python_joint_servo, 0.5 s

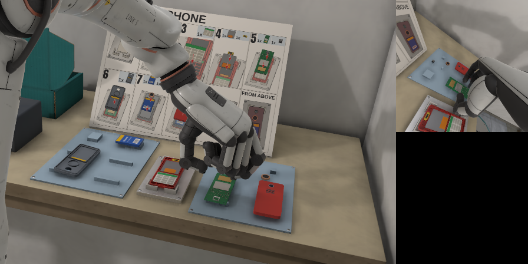R joints 6 14 101 -65 83 81, 578 -194 33, 0 -2 -100, -9 -100 2, 23, tips 23 36 154, 24 99 156, 9 62 103, -14 57 92, -31 56 83. Torso joints 321. Base. Camera -205 -249 486, 90 11 -42, 17 -98 10
arm.servo_j([0.109, 0.236, 1.761, -1.131, 1.454, 1.410])
arm.gripper.move(0.023)
arm.move_thumb(0.023, 0.036, 0.154)
arm.move_index(0.024, 0.099, 0.156)
arm.move_middle(0.009, 0.062, 0.103)
arm.move_ring(-0.014, 0.057, 0.092)
arm.move_little(-0.031, 0.056, 0.083)
torso.move(0.321)
base.move(0.000, 0.000, 0.000)

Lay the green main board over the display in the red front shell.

arm.servo_j([0.112, 0.242, 1.766, -1.129, 1.441, 1.423])
arm.gripper.move(0.025)
arm.move_thumb(0.024, 0.034, 0.155)
arm.move_index(0.024, 0.099, 0.157)
arm.move_middle(0.009, 0.062, 0.105)
arm.move_ring(-0.014, 0.057, 0.094)
arm.move_little(-0.030, 0.056, 0.085)
